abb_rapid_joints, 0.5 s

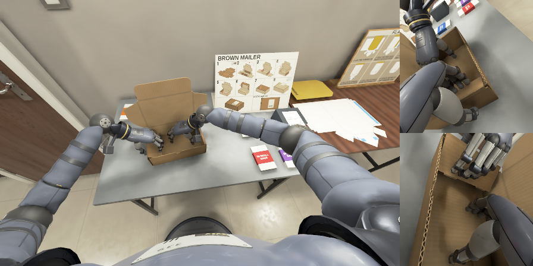R joints 56 20 -78 80 74 -49 -25, 524 35 16, 1 0 -100, 23 97 0, 88, tips 15 -4 125, 21 98 126, 4 101 124, -13 100 122, -27 98 106. L joints 26 38 -30 97 79 -80 -51, 463 167 52, -9 -7 -99, -16 99 -5, 46, tips 15 -19 124, 21 -80 126, 4 -80 125, -13 -77 122, -28 -78 109. Torso joints 726. Base. Head -6 54. Camera 120 -8 628, 59 -6 -81, -11 -99 0
T_ROB_R: MoveAbsJ [56.4,20.3,-78.2,79.6,73.9,-48.8,-25.4], vmax, fine, tool0;
T_ROB_R: g_MoveTo 88.5;
T_ROB_R: Set_thumb [15.0,-3.7,124.9];
T_ROB_R: Set_index [20.8,98.4,125.7];
T_ROB_R: Set_middle [3.7,101.2,124.1];
T_ROB_R: Set_ring [-12.6,99.7,121.5];
T_ROB_R: Set_little [-27.4,98.0,105.6];
T_ROB_L: MoveAbsJ [26.0,37.5,-29.9,96.8,79.4,-79.9,-50.7], vmax, fine, tool0;
T_ROB_L: g_MoveTo 46.3;
T_ROB_L: Set_thumb [15.2,-18.7,124.4];
T_ROB_L: Set_index [21.1,-79.9,125.9];
T_ROB_L: Set_middle [4.2,-80.2,124.9];
T_ROB_L: Set_ring [-12.7,-76.8,121.7];
T_ROB_L: Set_little [-27.9,-78.3,109.4];
Set_torso [726.1];
Set_base [0.0,0.0,0.0];
Set_head [-6.1,53.9];

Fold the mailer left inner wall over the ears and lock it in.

T_ROB_R: MoveAbsJ [56.0,19.9,-78.7,78.2,74.2,-49.2,-26.2], vmax, fine, tool0;
T_ROB_R: Set_thumb [14.5,-4.5,124.4];
T_ROB_R: Set_index [20.9,98.3,125.7];
T_ROB_R: Set_middle [4.5,99.2,125.3];
T_ROB_R: Set_ring [-12.6,99.8,121.5];
T_ROB_R: Set_little [-27.6,99.4,104.9];
T_ROB_L: MoveAbsJ [30.0,33.0,-28.6,79.7,94.1,-90.0,-57.1], vmax, fine, tool0;
T_ROB_L: g_MoveTo 40.1;
T_ROB_L: Set_thumb [15.3,-26.1,124.5];
T_ROB_L: Set_index [20.9,-80.3,124.9];
T_ROB_L: Set_middle [4.3,-81.2,124.9];
T_ROB_L: Set_ring [-11.7,-76.8,121.7];
T_ROB_L: Set_little [-27.9,-69.5,109.4];
Set_base [0.1,0.0,0.0];
Set_head [-5.9,53.9];
